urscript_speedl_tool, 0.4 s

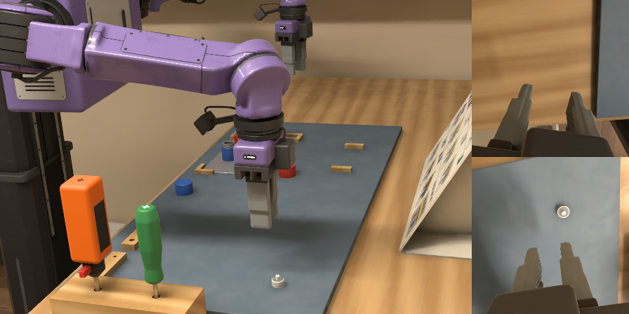R 11 446 995, 0 100 2, -32 2 -95, 24. L 118 430 1838, 0 100 0, -58 0 -82, 40. Base. Camera 558, -2 34 94, 100 7 0

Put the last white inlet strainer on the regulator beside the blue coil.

speedl(in_tool([0.009, 0.024, 0.072, 0.00, 0.00, 0.00]), a=5) # right
rq_move(191) # right
speedl(in_tool([0.000, 0.000, 0.000, 0.00, 0.00, 0.00]), a=5) # left
rq_move(147) # left
set_base([0.000, 0.000, 0.000])
